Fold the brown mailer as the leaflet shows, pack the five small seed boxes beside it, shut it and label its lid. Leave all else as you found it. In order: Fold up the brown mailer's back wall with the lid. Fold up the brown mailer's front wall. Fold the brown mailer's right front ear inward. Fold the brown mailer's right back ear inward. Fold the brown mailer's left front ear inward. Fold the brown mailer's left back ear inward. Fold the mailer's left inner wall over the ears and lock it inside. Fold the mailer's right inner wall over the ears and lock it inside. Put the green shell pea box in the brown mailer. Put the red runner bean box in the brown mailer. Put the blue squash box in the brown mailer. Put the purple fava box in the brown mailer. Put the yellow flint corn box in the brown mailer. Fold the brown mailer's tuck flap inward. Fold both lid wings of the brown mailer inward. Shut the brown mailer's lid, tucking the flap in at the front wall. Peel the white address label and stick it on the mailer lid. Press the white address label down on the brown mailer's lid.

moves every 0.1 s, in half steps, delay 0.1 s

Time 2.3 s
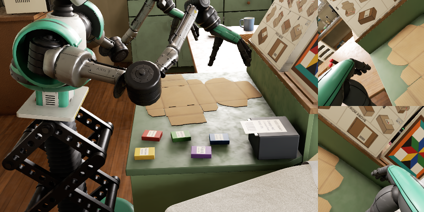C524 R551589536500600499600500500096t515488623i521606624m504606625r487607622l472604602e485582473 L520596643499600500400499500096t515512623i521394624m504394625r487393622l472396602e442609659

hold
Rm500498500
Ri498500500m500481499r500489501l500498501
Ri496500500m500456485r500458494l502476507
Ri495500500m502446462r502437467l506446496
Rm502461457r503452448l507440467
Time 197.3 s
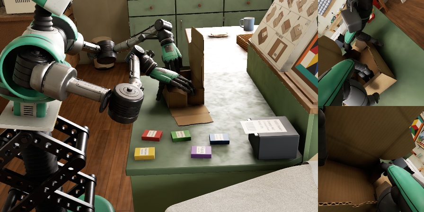C524 R508631565526596491591472468096t515471613i521622614m504623615r487623611l471619591e469604493 L505627608514599500487502599027t515474624i523432625m506432625r490460565l479461558e429612662

L503496492504498501500
L501498494504498501500t500505500i500495500m500495500
Rm500500499 L501498492504498501500
L503498492504498501500t500505500i500495500m500495500
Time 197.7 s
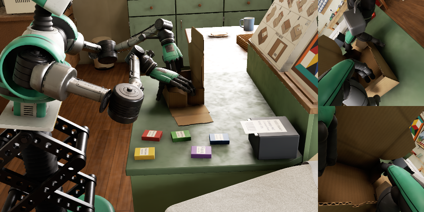C524 R508631565526596491591472468096t515471613i521622614m504623615r487623611l471619591e469604493 L506627606513599502486500599037t515479624i524427625m506427625r490460566l478461559e430612661

L503496492
L503496492502498500500t500505500i500495500m500495500
L501498492504498501500
Rm500500501 L501498492504498501500t500505500i500496500m500496500
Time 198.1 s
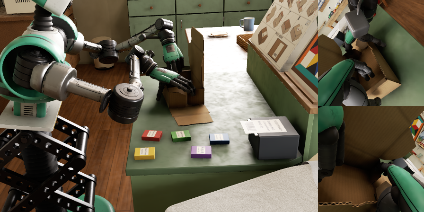C524 R508631565526596491591472468096t515471613i521622614m504623614r487623611l471619591e469604493 L507626604513599504485498599048t515484624i524421625m506421625r490460566l478461559e432611660

L503500492502498500500i500497500m500497500
L503502492502498500500t500505500i500496500m500496500
L503504494502498502500t501504500i500496500m500496500
L503504494t501504500i500496500m500496500
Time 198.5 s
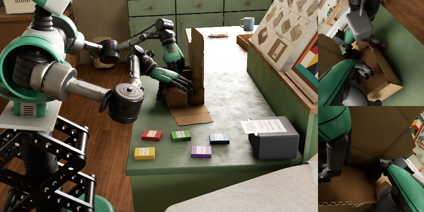C524 R508631565526596491591472468096t515471613i521622614m504623615r487623611l471619591e469604493 L507626603512599507483495598058t514490624i524417625m506416625r490460566l478461559e433611659

L503506492t500504500i500496500m500496500
Rm501500500 L501508492502500502500t500504500m500497500
L501510492t500505500i500496500m500496500
L503508494500500502500
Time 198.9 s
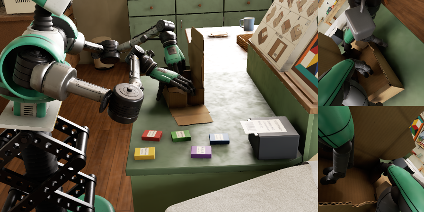C524 R508631565526596491591472468096t515471613i521622614m504623615r487623611l471619591e469604493 L508628602511599508483494598068t515495624i524412625m506412625r490460566l478461559e434611657

L503508494500500502500t500505500i500495500m500495500
L503508494500500502500t500503500
L503508492500500502500t500505500i500495500m500495500
L503510492500500502500t500503500
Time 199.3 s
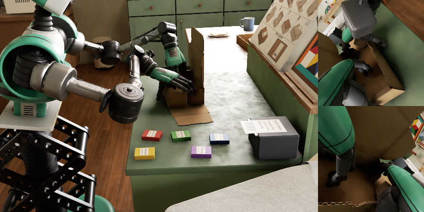C524 R508631565526596491591472468096t515471613i521622614m504623615r487623611l471619591e469604493 L508630600509599508483494598078t515500624i524406625m506406625r490460566l478461559e435612656

L503512492502500502500t500505500i500495500m500495500
L503516494i500497500
L501520496500500502500t500503500i500498500
Rm500499499 L500526498
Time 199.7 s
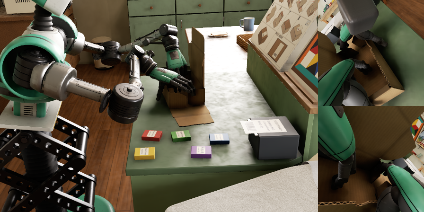C524 R508631565526596491591472468096t515471613i521622614m504623615r487623611l471619591e469604493 L509632599508599508483493598091t515507624i524401625m506401625r490460566l478461559e436612655

L500528498t500500501
L500530498t501497501
Lt501494502
Lt502492503
